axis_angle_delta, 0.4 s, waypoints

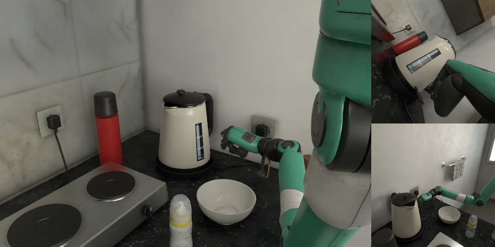R 770 -244 96, 79 -1 -62, 54 49 68, 0, tips 29 55 100, 26 60 154, 9 54 93. Camera -142 348 648, 83 -39 -39, -43 -90 -1

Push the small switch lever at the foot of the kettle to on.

position: 0.2 0.3 -1.1; rotation: 0.29 0.40 0.87 0.3; thumb: 0.1 0.1 0.0; index: 0.0 0.0 0.1; middle: 0.0 0.0 0.0
